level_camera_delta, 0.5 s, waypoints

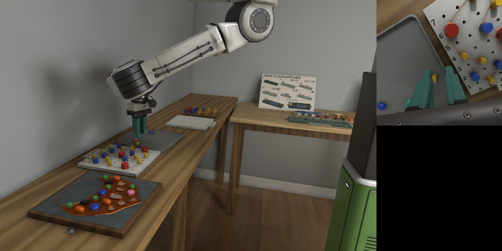R -185 352 1139, 1 100 0, -58 0 -82, 24. Base. Camera 431, 1 27 96, 100 -5 0

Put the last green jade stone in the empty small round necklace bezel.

R475520680501477501500 B500500500
